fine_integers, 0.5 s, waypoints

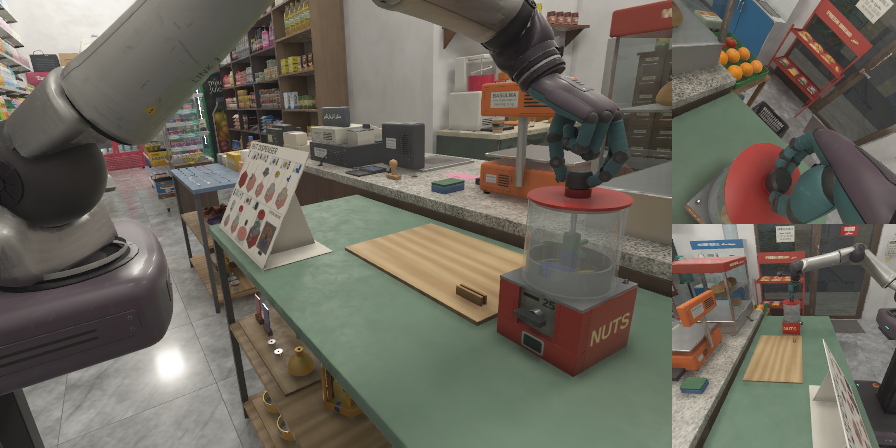R 677 -209 264, 0 1 -100, 19 -98 -1, 25, tips 13 26 124, 24 66 125, 7 66 124, -10 40 59, -21 39 54. Base. Camera 128 -511 391, 45 84 -31, 87 -50 -7
67730,-20917,26350,-31184,-3021,-35,2533,1330,2602,12413,2351,6637,12521,651,6633,12447,-951,4018,5873,-2103,3944,5372,0,0,0

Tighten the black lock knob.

67712,-20938,26441,-30892,5943,-13,1180,1744,2937,12381,2357,6538,12517,612,6674,12457,-961,4031,5838,-2133,4081,5353,-36,-3,-1
